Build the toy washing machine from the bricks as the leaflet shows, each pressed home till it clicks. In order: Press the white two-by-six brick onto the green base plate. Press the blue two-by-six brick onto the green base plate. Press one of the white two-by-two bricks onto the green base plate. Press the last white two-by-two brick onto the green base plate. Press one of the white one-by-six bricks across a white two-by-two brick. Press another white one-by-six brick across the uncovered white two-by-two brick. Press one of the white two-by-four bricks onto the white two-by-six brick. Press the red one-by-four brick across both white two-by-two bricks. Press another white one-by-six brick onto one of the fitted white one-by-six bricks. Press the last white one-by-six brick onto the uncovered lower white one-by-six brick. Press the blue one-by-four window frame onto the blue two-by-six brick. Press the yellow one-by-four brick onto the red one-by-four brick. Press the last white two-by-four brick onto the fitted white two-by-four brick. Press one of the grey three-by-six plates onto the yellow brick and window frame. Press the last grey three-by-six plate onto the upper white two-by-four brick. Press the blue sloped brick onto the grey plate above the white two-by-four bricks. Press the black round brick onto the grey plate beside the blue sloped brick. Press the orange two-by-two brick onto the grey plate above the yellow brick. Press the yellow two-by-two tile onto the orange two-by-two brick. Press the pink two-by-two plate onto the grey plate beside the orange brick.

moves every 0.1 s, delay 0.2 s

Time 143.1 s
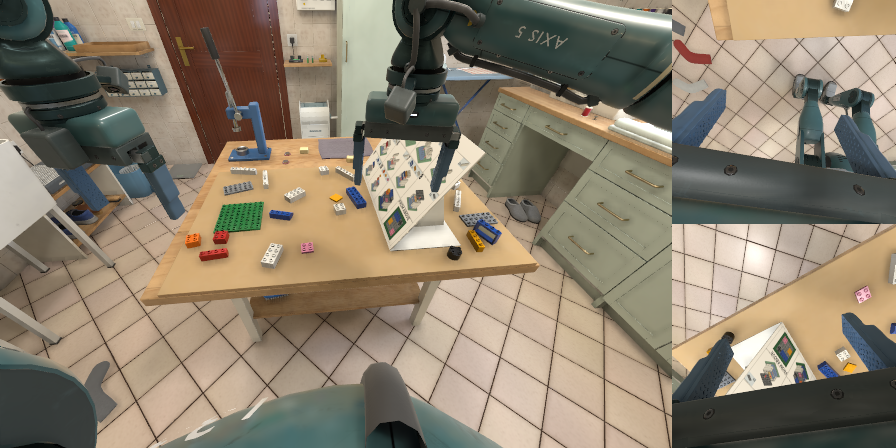C542 R522557335500600499401500516110e583517294 L430555317500600500599500483110e377505264

hold
L500493500
L500481500
L500472500
L500471500
L500479500
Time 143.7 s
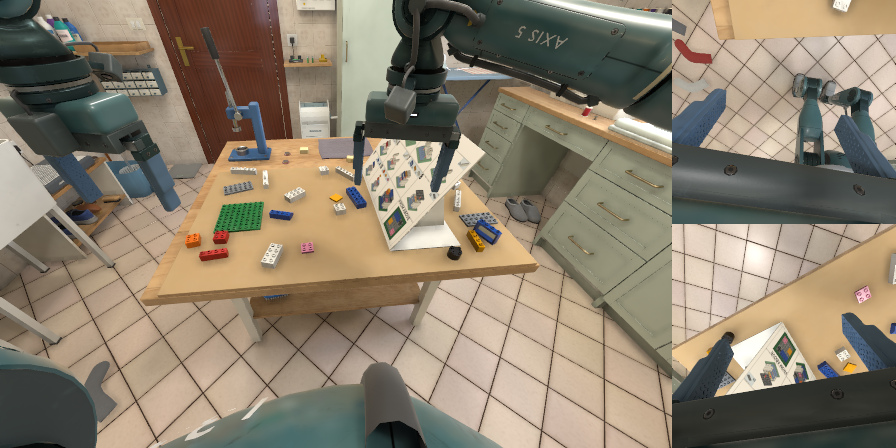C542 R522557335500600499401501516110e583517294 L430550317500600500599500483110e378504263

L500490500
hold
hold
hold
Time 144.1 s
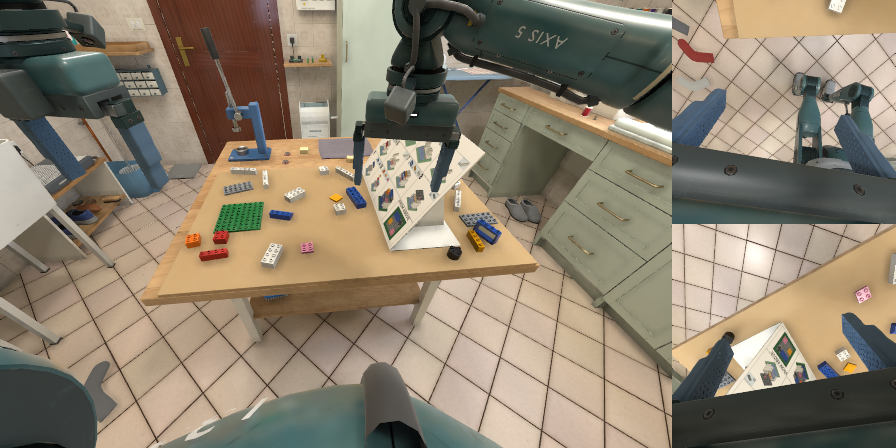C542 R522557335500600499401500516110e583517294 L430543317500600500599500483110e380500262

B504499504
B513497514
B527495529
B540493543
B550491554
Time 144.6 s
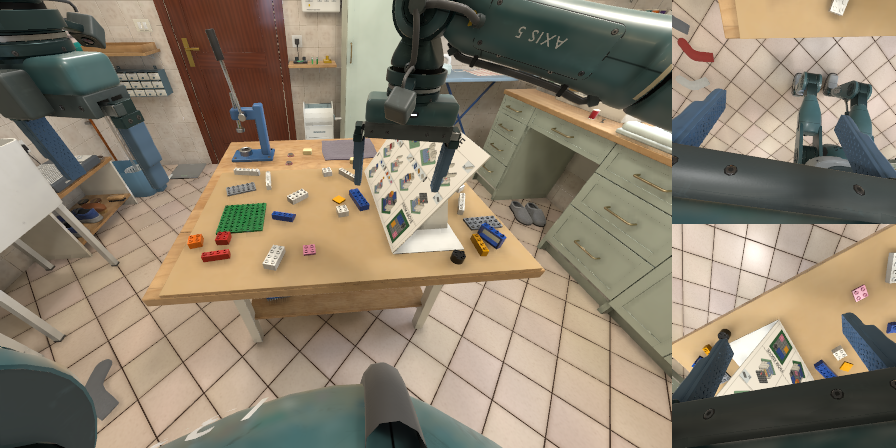C541 R522556335500600500401500516110e583517292 L430542317500600500599500483110e380500263

B557489562
B562489566
B563490567
B561490565
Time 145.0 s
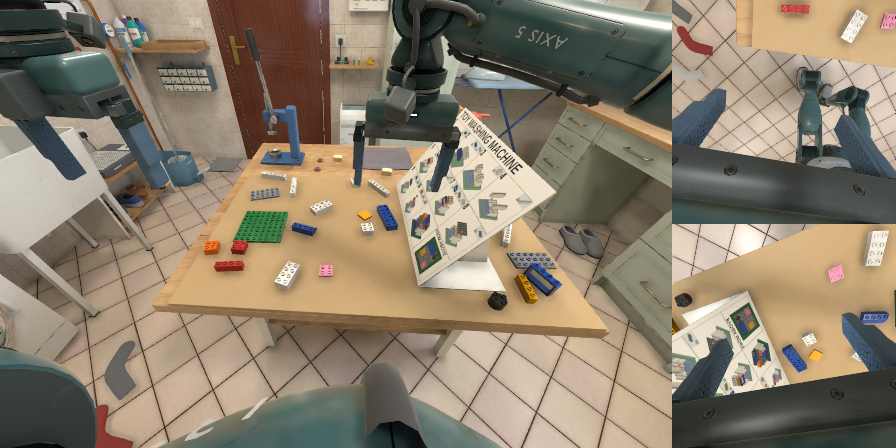C542 R522556335500600499401500516110e583517289 L430543317500600500599500483110e380500263

B555491560
B546492551
B535494538
B522495524
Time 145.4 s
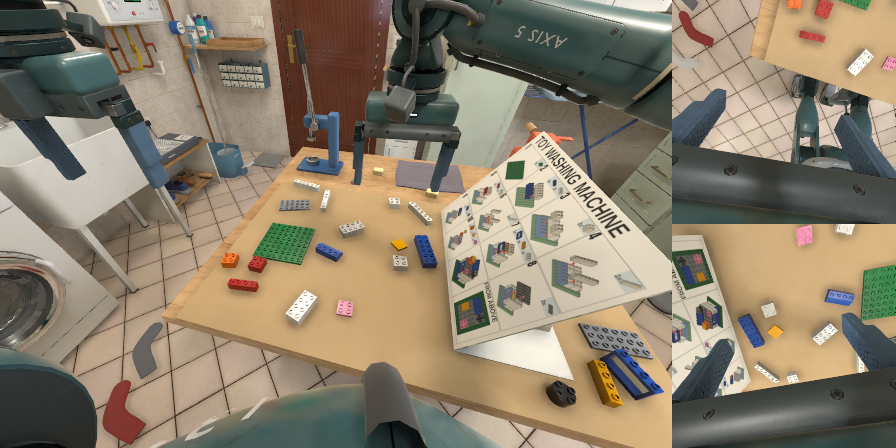C542 R522557335500600499401500516110e583517289 L430543317500600500599500483110e380500262

B509498510
hold
hold
hold
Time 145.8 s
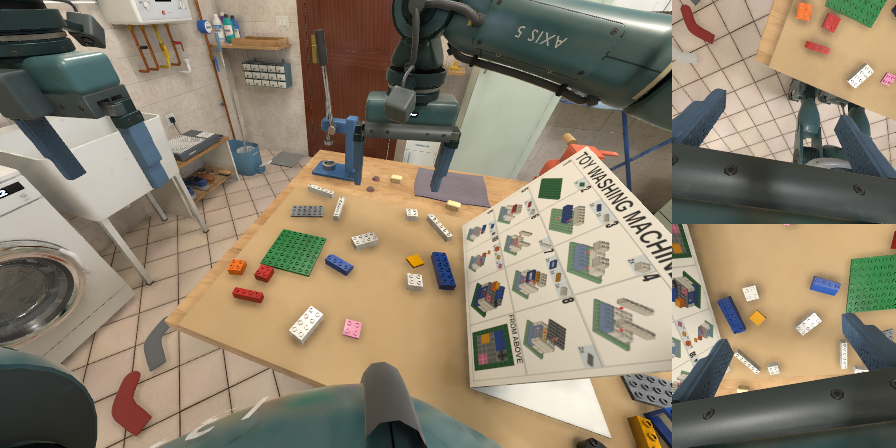C542 R522557335500600499401501516110e583517293 L430543317500600500599500483110e380500262

hold
hold
hold
R513497497500506500460
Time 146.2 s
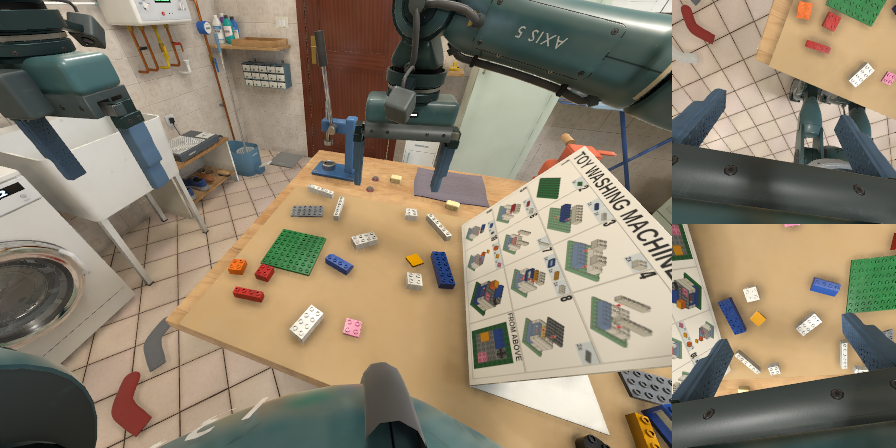C542 R522557335500600499401500516110e583517294 L430543317500600500599500483110e380500262

R528494494500513500460
R542491491500520500460
R550489489500524500460
R554488488500526500460e539491470
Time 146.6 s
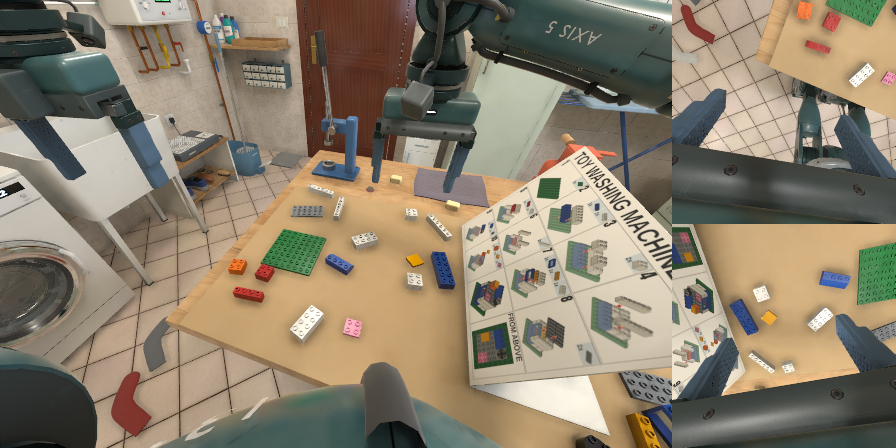C542 R529555333500600499404500528094e588517291 L430543317500600500599500483110e380500262

R554488488500526500467e536487466
R554488488500526500500e533491467
R554489488499527500500e530498469
R555489488499527500500
